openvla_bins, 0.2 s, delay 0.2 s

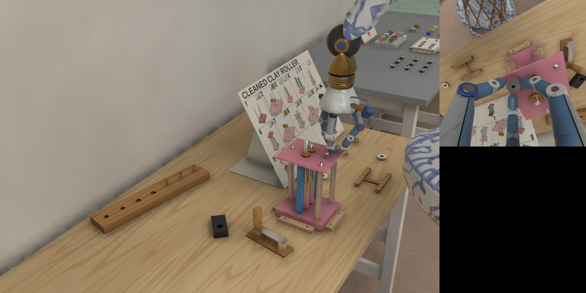R 283 -10 1189, 4 88 48, -100 4 2, 29, tips 0 -22 146, 20 12 146, -20 11 147. Base. Camera 785, -5 -87 -48

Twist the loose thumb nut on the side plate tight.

128 130 129 125 53 88 52 128 128 128 128 128 128 128 128 128 128 128 128
